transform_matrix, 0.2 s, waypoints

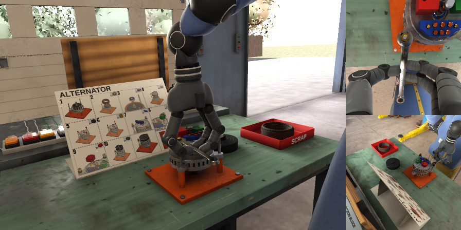R 419 166 958, 0 -5 -100, 1 -100 5, 7, tips 0 -16 158, 15 14 159, -15 13 160. Base. Camera -76 459 1207, 87 -42 -26, -45 -89 -6
matrix: 1.000 0.013 -0.004 0.419 0.013 -0.998 -0.054 0.166 -0.005 0.054 -0.999 0.958; gripper: 0.007; thumb: 0.000 -0.016 0.158; index: 0.015 0.014 0.159; middle: -0.015 0.013 0.160
base: 0.000 0.000 0.000

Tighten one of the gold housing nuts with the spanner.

matrix: 0.998 -0.068 -0.008 0.419 -0.068 -0.996 -0.052 0.171 -0.005 0.052 -0.999 0.959; gripper: 0.000; thumb: 0.000 -0.002 0.150; index: 0.015 0.001 0.152; middle: -0.015 -0.002 0.152
